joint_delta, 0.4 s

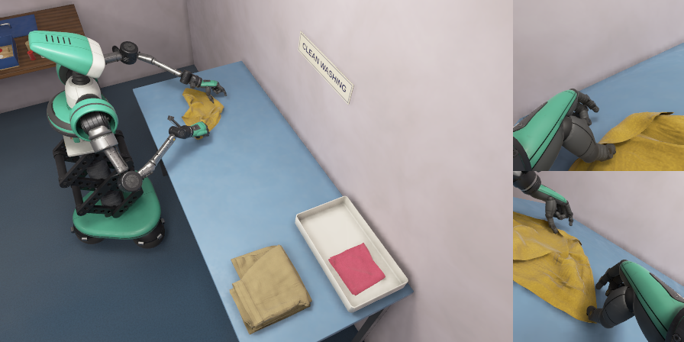R joints 17 47 -19 118 33 -47 32, 540 -185 823, 27 26 -93, 94 15 31, 20, tips 15 22 124, 15 71 125, 6 43 74, -10 40 66, -22 39 59. L joints 90 26 -104 66 30 -18 88, 733 45 829, 31 -37 -87, -92 9 -37, 43, tips 18 -7 124, 15 -86 126, 6 -43 74, -10 -40 66, -22 -39 59. Torso joints 206. Base. Camera 130 -1630 2320, 29 56 -77, 90 -43 2

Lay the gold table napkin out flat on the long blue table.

R484515512505511511498503t499497500i500500501m500500499r500500500l500500499 L494498505496492501502501t500501500i500500500m500500500r500500500l500500500 B500500500
